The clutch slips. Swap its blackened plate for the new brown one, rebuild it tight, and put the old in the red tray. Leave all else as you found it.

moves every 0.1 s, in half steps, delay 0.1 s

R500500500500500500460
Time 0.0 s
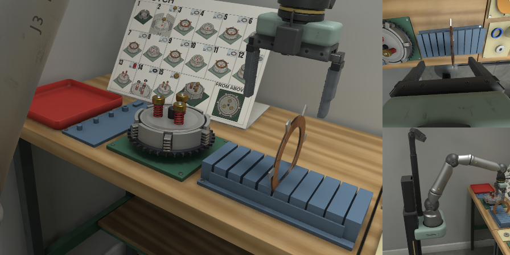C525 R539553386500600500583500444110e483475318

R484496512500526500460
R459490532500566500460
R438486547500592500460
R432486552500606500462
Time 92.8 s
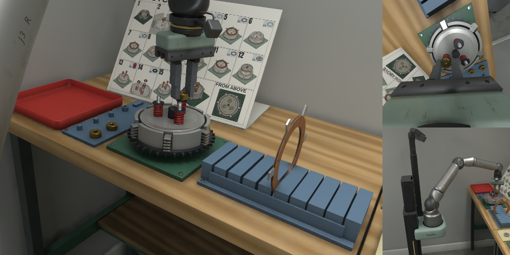C525 R500569432500600500425500434024e461492352

R500500500500390500500
R500500500500390500500
R500500500500388500500
R500500500500388500500
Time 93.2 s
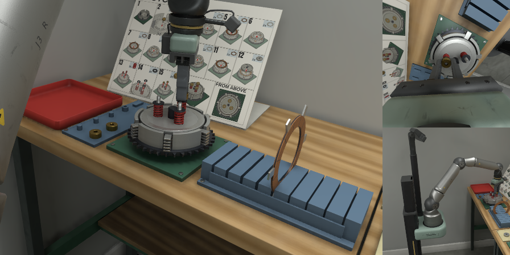C525 R500569432500600500501500400024e467491350

R500500500500390500500
R500500500500388500500
R500500500500388500500
R500500500500390500500
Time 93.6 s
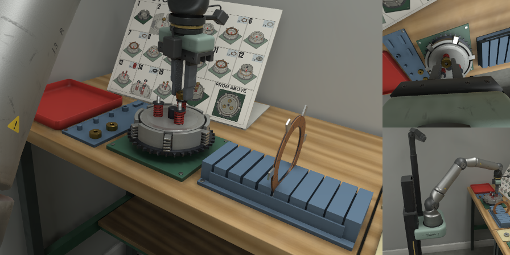C525 R500569432500600500577500436024e472490348

R500500500501390502500
R500500500501388502500
R500500500500388500500
R500500500500390500500
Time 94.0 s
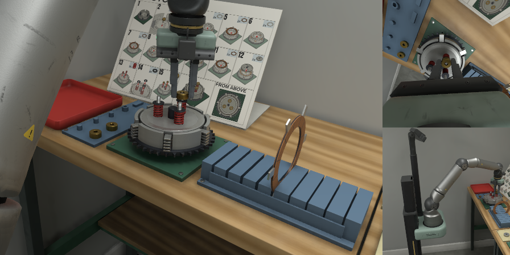C525 R500569432500600500599500517024e477490347

R500500500500390500500
R500500500500388500500
R500500500500388500500
R500500500500390500500
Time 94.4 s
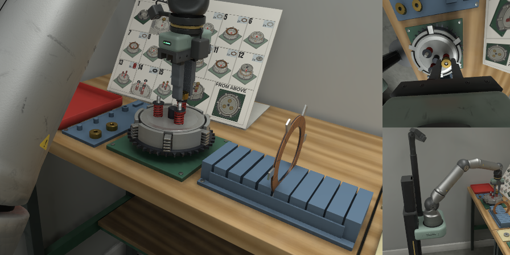C525 R500569432500600500552500586024e482490345

R500500500498388501500
R500500500500388500500
R500500500500390500500
R500500500500390500500
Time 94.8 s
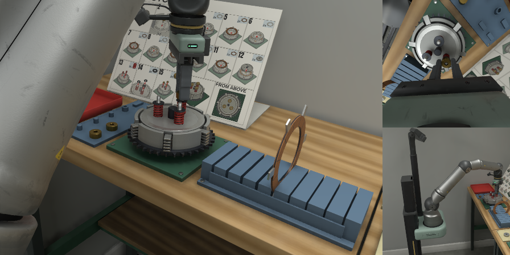C525 R500569432500600500469500595024e487492344

R500500500500388500500
R500500500500388500500
R500500500500396500500
R500496500500436500500
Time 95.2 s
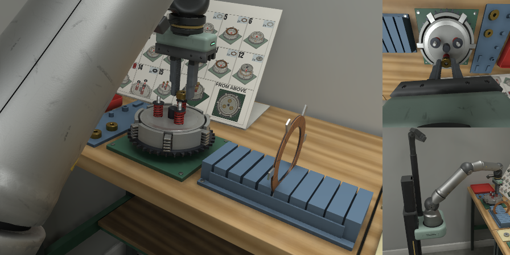C525 R500569432500600500408500539024e493494343

R500494500
hold
R500498500
hold
hold
